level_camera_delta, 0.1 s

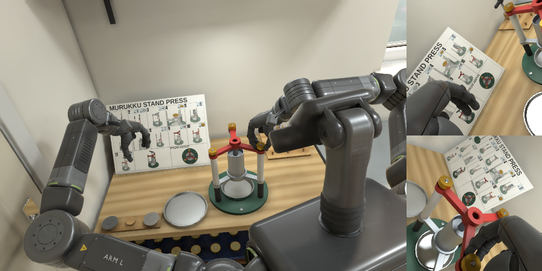R 122 549 696, 0 100 0, -73 0 68, 20, tips 15 30 124, 24 65 125, 6 65 125, -10 40 60, -21 40 54. L -267 523 689, 0 100 0, -47 0 -88, 59, tips 15 -10 124, 24 -84 125, 7 -84 125, -10 -41 66, -21 -39 60. Base. Camera 794, -6 58 82, 99 11 0

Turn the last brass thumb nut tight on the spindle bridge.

R499500501500558500485t502520493i498490497m500489496r500501498l500500498 L500500500500500500499t500500500i500500500m500500500r500500500l500500500 B500500500
